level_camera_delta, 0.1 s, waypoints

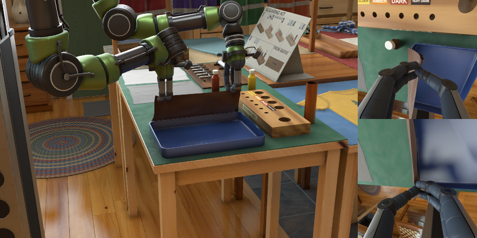R -63 459 1385, -7 95 30, 21 31 -93, 0, tips 0 -4 142, 12 6 144, -12 7 144. L 161 458 1438, -5 98 17, 22 18 -96, 0, tips 0 4 142, 12 -6 145, -12 -6 144. Base. Camera 1389, -1 36 93, 100 3 0

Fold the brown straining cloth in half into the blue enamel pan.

R503508489500500500500t500519489i500485492m500484492 L504508489495501498500t500482489i500517492m500516492 B500500500
